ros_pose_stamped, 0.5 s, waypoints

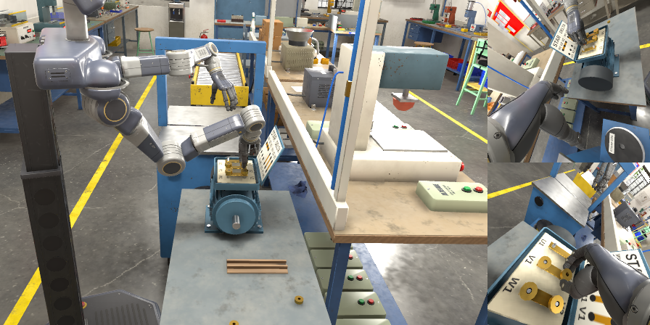R 550 -94 996, 0 -1 -100, 34 94 -1, 21, tips 15 29 124, 24 64 124, 6 65 124, -10 40 64, -21 40 58. L 592 299 1093, 0 0 -100, -34 94 0, 96, tips 15 12 123, 21 -106 124, 4 -106 125, -13 -107 122, -28 -104 102. Base. Camera 10 -1350 1631, 36 83 -42, 93 -37 5
right_pose: {position: {x: 0.5500, y: -0.0940, z: 0.9960}, orientation: {x: 0.175, y: 0.985, z: -0.005, w: 0.001}}
right_gripper: {position: 0.0206}
right_thumb: {thumb_x: 0.0154, thumb_y: 0.0287, thumb_z: 0.1237}
right_index: {index_x: 0.0236, index_y: 0.0641, index_z: 0.1245}
right_middle: {middle_x: 0.0058, middle_y: 0.0645, middle_z: 0.1243}
right_ring: {ring_x: -0.0099, ring_y: 0.0404, ring_z: 0.0639}
right_little: {little_x: -0.0214, little_y: 0.0395, little_z: 0.0578}
left_pose: {position: {x: 0.5924, y: 0.2995, z: 1.0928}, orientation: {x: 0.174, y: -0.985, z: -0.001, w: 0.000}}
left_gripper: {position: 0.0960}
left_thumb: {thumb_x: 0.0150, thumb_y: 0.0120, thumb_z: 0.1231}
left_index: {index_x: 0.0211, index_y: -0.1056, index_z: 0.1242}
left_middle: {middle_x: 0.0040, middle_y: -0.1062, middle_z: 0.1253}
left_ring: {ring_x: -0.0126, ring_y: -0.1069, ring_z: 0.1215}
left_little: {little_x: -0.0282, little_y: -0.1044, little_z: 0.1022}
base: {forward: 0.0000, left: 0.0000, turn_left: 0.000}

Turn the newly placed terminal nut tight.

right_pose: {position: {x: 0.5502, y: -0.0927, z: 0.9952}, orientation: {x: 0.578, y: 0.816, z: -0.004, w: -0.005}}
right_gripper: {position: 0.0031}
right_thumb: {thumb_x: 0.0175, thumb_y: 0.0503, thumb_z: 0.1165}
right_index: {index_x: 0.0221, index_y: 0.0534, index_z: 0.1216}
right_middle: {middle_x: 0.0061, middle_y: 0.0533, middle_z: 0.1203}
right_ring: {ring_x: -0.0099, ring_y: 0.0403, ring_z: 0.0596}
right_little: {little_x: -0.0205, little_y: 0.0402, little_z: 0.0543}
left_pose: {position: {x: 0.5929, y: 0.2993, z: 1.0926}, orientation: {x: 0.174, y: -0.985, z: -0.001, w: 0.000}}
